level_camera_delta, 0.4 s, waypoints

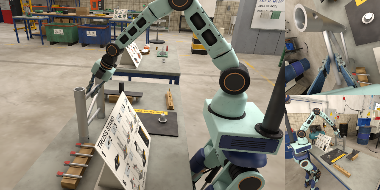R -251 448 973, -48 86 17, 85 51 -16, 19. Base. Camera 671, 2 42 91, 100 -4 0

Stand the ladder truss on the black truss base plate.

R501475502500500500482 B500500500
